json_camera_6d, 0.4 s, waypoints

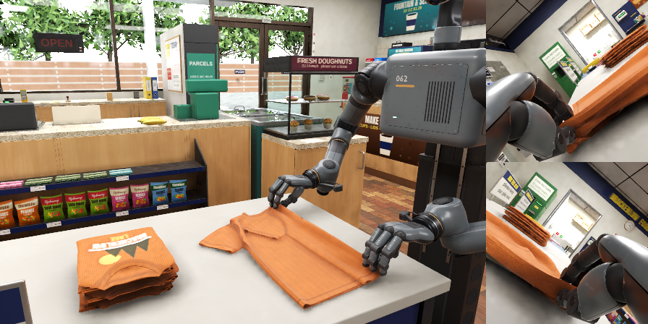R 111 138 1066, -57 82 -9, -69 -54 -49, 0, tips 18 44 121, 25 60 125, 6 60 125, -13 53 121. L 284 222 734, -56 82 -8, 69 53 49, 0, tips 17 -46 120, 25 -61 125, 6 -59 125, -13 -54 121. Base. Camera 1221, 0 -97 -24
{"right": {"position": [0.111, 0.138, 1.066], "rotation": [0.446, 0.213, -0.869, -0.689, -0.538, -0.485], "gripper": 0.000, "thumb": [0.018, 0.044, 0.121], "index": [0.025, 0.060, 0.125], "middle": [0.006, 0.060, 0.125], "ring": [-0.013, 0.053, 0.121]}, "left": {"position": [0.284, 0.222, 0.734], "rotation": [-0.449, -0.221, 0.865, 0.692, 0.526, 0.494], "gripper": 0.000, "thumb": [0.017, -0.046, 0.120], "index": [0.025, -0.061, 0.125], "middle": [0.006, -0.059, 0.125], "ring": [-0.013, -0.054, 0.121]}, "base": [0.000, 0.000, 0.000]}

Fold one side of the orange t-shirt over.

{"right": {"position": [0.123, 0.130, 1.071], "rotation": [0.446, 0.213, -0.869, -0.689, -0.538, -0.486], "gripper": 0.000, "thumb": [0.021, 0.069, 0.108], "index": [0.023, 0.039, 0.116], "middle": [0.006, 0.048, 0.120], "ring": [-0.013, 0.053, 0.121]}, "left": {"position": [0.297, 0.216, 0.739], "rotation": [-0.449, -0.218, 0.866, 0.692, 0.528, 0.492], "gripper": 0.000, "thumb": [0.022, -0.070, 0.107], "index": [0.023, -0.041, 0.116], "middle": [0.006, -0.049, 0.120], "ring": [-0.013, -0.055, 0.121]}, "base": [0.000, 0.000, 0.000]}
